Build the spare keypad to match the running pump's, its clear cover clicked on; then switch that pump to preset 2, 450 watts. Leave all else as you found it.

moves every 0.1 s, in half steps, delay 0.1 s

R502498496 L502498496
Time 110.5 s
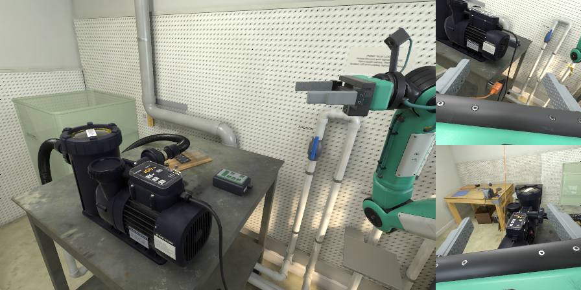C523 R543515358401506516516498599110e627596372 L479575249513508599599490488110e534624151

R498510508499502496500
R494526526500504486500
R489546544498508475500
R485562559496512466500
R482572570496514462500
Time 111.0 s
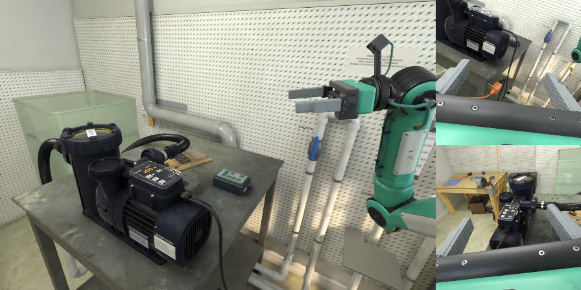C523 R541522366404519520519497598110e629595372 L479575249513508599599490488110e534624151

R483576575497514461500
R483578575497516461500
R484578576499518460500
R484576576499520460500
R486574575500520461500
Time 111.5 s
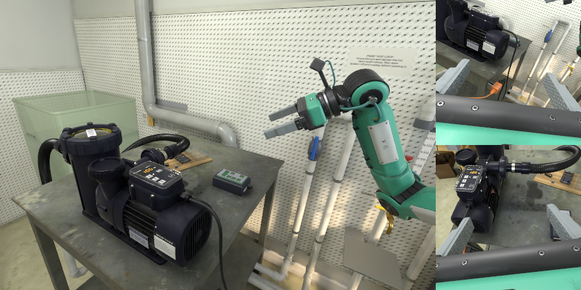C523 R535543387421553531531490595110e637587376 L479575249513508599599490488110e534624151

R489568568502518464500
R490560560503516469500
R491548550502514474500
R494538541501512480500
R498524526501508487500
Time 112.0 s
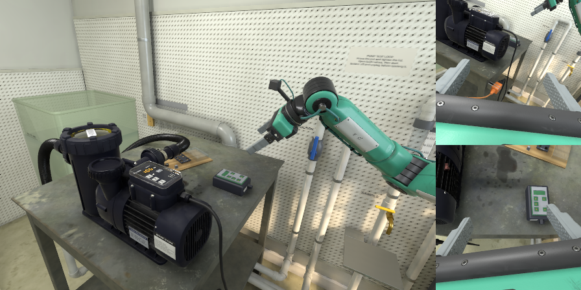C523 R531560404445572542541479589110e640572382 L479575249513508599599490488110e534624150

R502508511501504494500
R503498501
hold
R502498496500500500500
hold
R502496496
R503494493 L502498499
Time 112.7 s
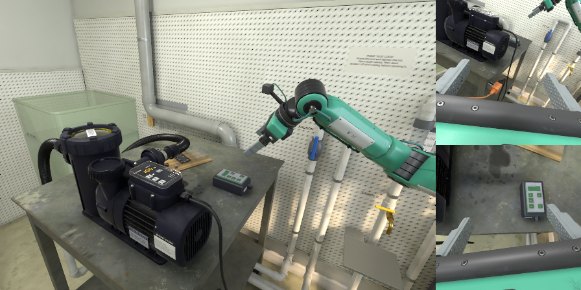C523 R531563406450574544542477588110e640568383 L479575249513508599599490488110e534624150

hold
hold
hold
B501499500
B506495500
B514488500
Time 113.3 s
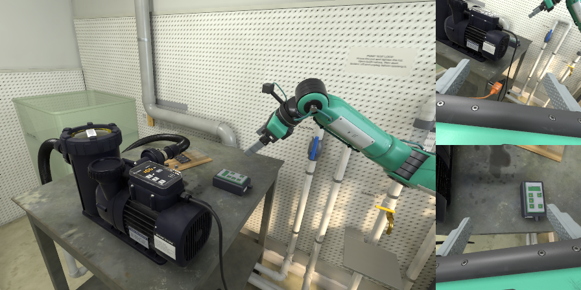C523 R531562406449574544542477588110e640567383 L479575249513508599599490488110e533624151

B522481499
B529475499
R501502504 B535470499
B541465499
B545462499
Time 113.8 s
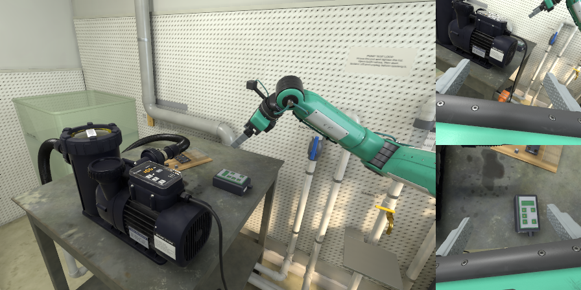C523 R521562422450574544542477588110e631567397 L468575266513508599599490488110e524624165

B549459499
B552456498
B553455498
B552455498
B551456499
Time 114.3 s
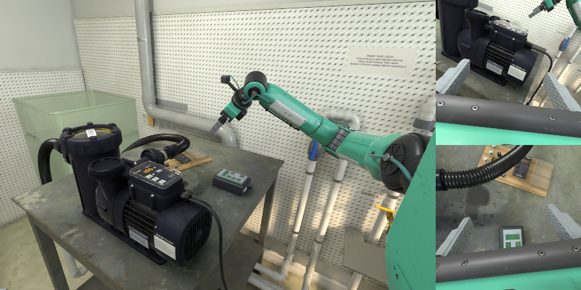C523 R502562453450575544543477587110e613567426 L449575296514508599599490487110e505624194

B549458499
B545461499
B541465499
B535470499
B529476499
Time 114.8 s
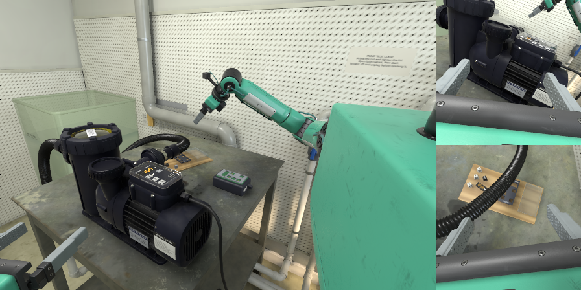C523 R486562480450575544543477587110e596567453 L431575324514508599599490487110e486624222

B521482499
B514488499
hold
hold
hold
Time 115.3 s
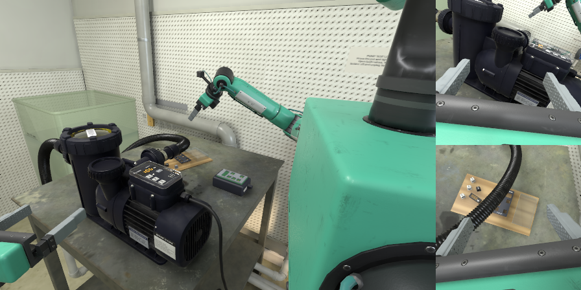C523 R480562489450575544543477587110e589567464 L426575333514508599599490486110e479624233

hold
hold
hold
hold
hold
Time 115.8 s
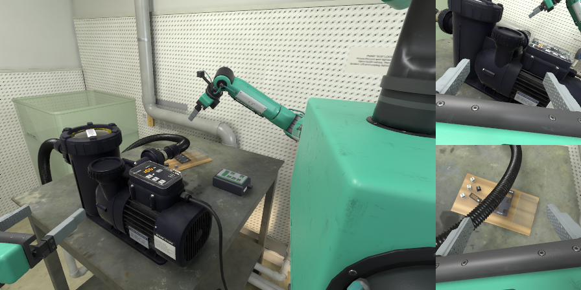C523 R481562489450575544543477587110e589567464 L426575333514508599599490487110e479624233

hold
hold
R502472499500502500490
R502446499
R503432498498502501500
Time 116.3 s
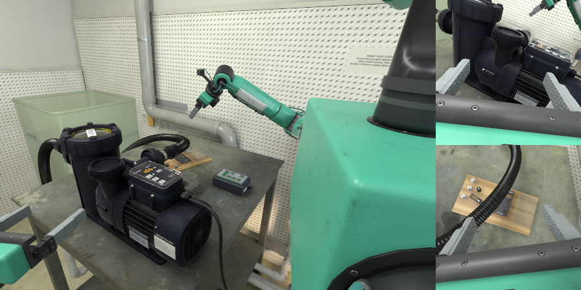C523 R481559489451574545544477587100e589566465 L426575333514508599599490487110e479624233

R502432496498504501500
R503432498498504501500e482456510
R504430499498504501500e454498507
R501428497498502501500
R499424498498504501500
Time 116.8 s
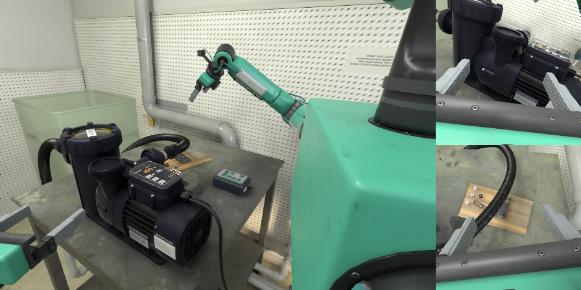C523 R481541489452575545547479586100e585553468 L426575333514508599599490487110e479624233

R501414497498504501500
R501398497498506501500
R502392496498506501500
R501400494498506501500e424454499
R501408497498506501500e460432501
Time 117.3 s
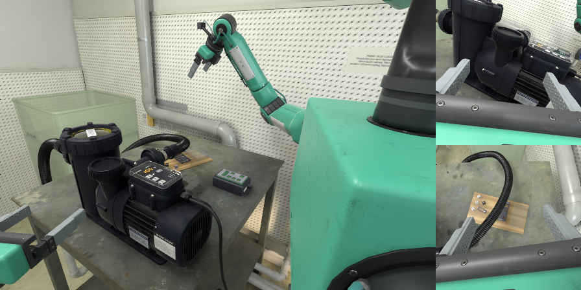C523 R481517489453576545551482584100e563552469 L426575333514508599599490487110e479624233

R502410499498506501500e487416499 Le498500501
R506410501497506502500e501412497
R506410505495508503500e500412493
R506412520493516505500e492412488
R510432537489524505500e501426487
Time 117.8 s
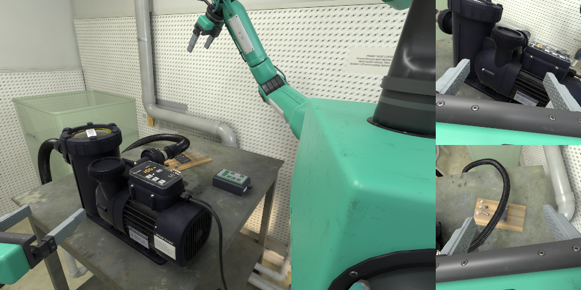C523 R481494491456578545557486581100e558530468 L426575333514508599599490487110e479624233

R511484548487530506500e508464494
R514538549489530505500e519510504
R510584532493520505500e535542512
R506604513497510502500e555556513
R506610501498504501500
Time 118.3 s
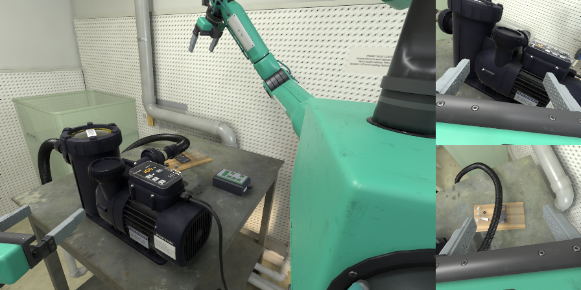C523 R483501501463581546574495568100e563525468 L426575333514508599599490487110e479624233

R504610495498502501500
R503612493498502501500
R502612496498504501500
R503612498
R505610497498502501500
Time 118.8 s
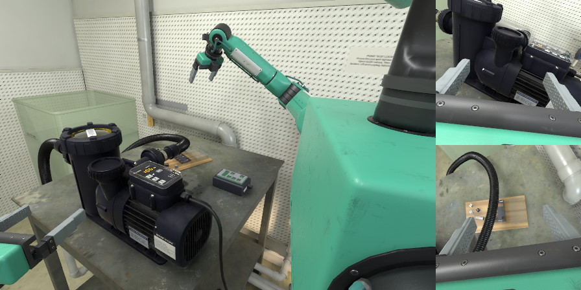C523 R483531502464581547576497565100e579537469 L426575333514508599599490487110e479624233

R504610495498502501500
R504610495498502501500
R502610496497502499500
R503610498498504501500
R503610498498504501500
